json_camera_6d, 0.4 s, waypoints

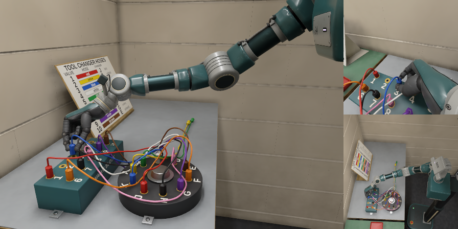R -278 89 672, -7 94 -34, -100 -5 7, 2, tips 14 34 125, 16 58 126, 6 45 63, -10 43 55, -22 42 51. Base. Camera 404, 1 -95 -32
{"arm": {"position": [-0.278, 0.089, 0.672], "rotation": [-0.048, -0.343, -0.938, -0.996, -0.048, 0.069], "gripper": 0.002, "thumb": [0.014, 0.034, 0.125], "index": [0.016, 0.058, 0.126], "middle": [0.006, 0.045, 0.063], "ring": [-0.010, 0.043, 0.055], "little": [-0.022, 0.042, 0.051]}, "base": [0.000, 0.000, 0.000]}

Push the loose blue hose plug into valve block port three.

{"arm": {"position": [-0.276, 0.098, 0.672], "rotation": [-0.049, -0.346, -0.937, -0.996, -0.047, 0.070], "gripper": 0.000, "thumb": [0.018, 0.065, 0.112], "index": [0.021, 0.028, 0.111], "middle": [0.006, 0.045, 0.063], "ring": [-0.010, 0.043, 0.055], "little": [-0.021, 0.041, 0.052]}, "base": [0.000, 0.000, 0.000]}
